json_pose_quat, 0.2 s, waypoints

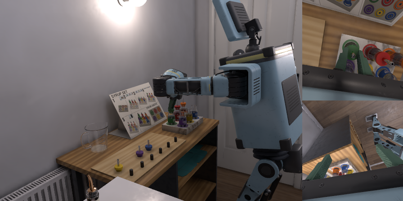R 313 -394 1096, 2 25 -97, -100 8 0, 110. L 515 76 1012, 32 4 -95, 13 -99 0, 23. Base. Camera -429 1278 1470, 66 -71 -26, -74 -67 -5
{"right": {"position": [0.313, -0.394, 1.096], "rotation": [0.094, -0.672, 0.730, 0.087], "gripper": 0.110}, "left": {"position": [0.515, 0.076, 1.012], "rotation": [0.008, -0.984, -0.066, -0.162], "gripper": 0.023}, "base": [0.000, 0.000, 0.000]}

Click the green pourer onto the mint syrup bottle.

{"right": {"position": [0.312, -0.394, 1.095]}, "left": {"position": [0.515, 0.076, 1.011], "rotation": [0.008, -0.985, -0.066, -0.161], "gripper": 0.028}}
